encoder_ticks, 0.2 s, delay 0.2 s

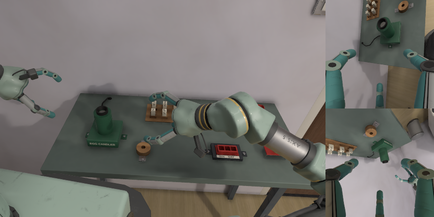R joints 71 65 -56 139 -110 62 129, 416 -125 206, 39 72 -57, -46 69 56, 110, tips 0 -63 147, 55 31 147, -54 31 147. L joints 110 71 -93 133 -113 75 -100, 448 236 200, 49 -36 -79, -76 -62 -20, 120, tips 0 68 146, 59 -34 147, -58 -34 147. Torso joints 271. Camera -43 -192 641, 76 10 -64, 16 -99 4
2861,2792,1412,3628,795,2749,3521,110,0,-63,147,55,31,147,-54,31,147,3304,2856,989,3566,758,2905,916,120,0,68,146,59,-34,147,-58,-34,147,271

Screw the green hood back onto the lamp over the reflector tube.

2861,2791,1412,3626,795,2750,3520,110,0,-63,147,55,31,147,-54,31,147,3239,3091,1004,3607,839,2672,800,120,0,68,146,59,-34,147,-59,-34,147,271
